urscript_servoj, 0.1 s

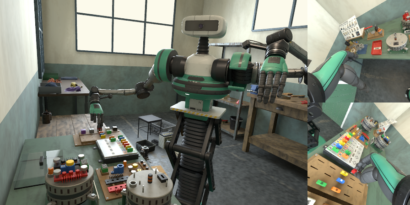R joints -30 39 47 91 90 -90 -87, 243 -520 107, 5 5 -100, 58 81 7, 2, tips 15 39 124, 24 56 125, 6 55 125, -10 40 58, -21 41 53. L joints 71 96 -41 130 88 -79 37, 379 330 439, 0 0 -100, -100 0 0, 96, tips 15 12 123, 21 -106 124, 4 -106 125, -13 -107 122, -28 -104 102. Torso joints 349. Base. Camera 1162 345 554, -86 -46 -22, -49 87 6
servoj([-0.5265, 0.6819, 0.8197, 1.5886, 1.5700, -1.5691, -1.5262]) # right
rq_move(250) # right
set_thumb([0.015, 0.039, 0.124]) # right
set_index([0.024, 0.056, 0.125]) # right
set_middle([0.006, 0.055, 0.125]) # right
set_ring([-0.010, 0.040, 0.058]) # right
set_little([-0.021, 0.041, 0.053]) # right
servoj([1.2374, 1.6790, -0.7243, 2.2721, 1.5332, -1.3847, 0.6408]) # left
rq_move(0) # left
set_thumb([0.015, 0.012, 0.123]) # left
set_index([0.021, -0.106, 0.124]) # left
set_middle([0.004, -0.106, 0.125]) # left
set_ring([-0.013, -0.107, 0.122]) # left
set_little([-0.028, -0.104, 0.102]) # left
set_torso([0.349])
set_base([0.000, 0.000, 0.0000])

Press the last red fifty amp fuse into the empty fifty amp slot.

servoj([-0.5646, 0.6104, 0.7658, 1.7744, 1.5360, -1.4985, -1.4100]) # right
rq_move(255) # right
set_thumb([0.023, 0.087, 0.090]) # right
set_index([0.018, 0.030, 0.111]) # right
set_middle([0.004, 0.029, 0.108]) # right
set_ring([-0.009, 0.041, 0.058]) # right
set_little([-0.021, 0.042, 0.052]) # right
servoj([1.2368, 1.6796, -0.7252, 2.2732, 1.5326, -1.3831, 0.6417]) # left
